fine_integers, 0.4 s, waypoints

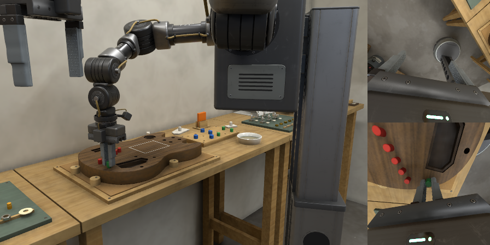R 489 -9 81, 0 0 -100, -98 21 0, 14. L 320 460 404, 0 0 -100, 0 -100 0, 110. Base. Camera 32 863 443, 23 -94 -24, -97 -23 -1
48888,-939,8106,-19777,24393,-49,1431,32047,46033,40372,-31416,3,-17,11000,0,0,0

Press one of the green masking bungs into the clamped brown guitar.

48904,-927,6296,-19800,24398,22,730,32169,46065,40305,-31414,8,0,11000,-1,0,-2
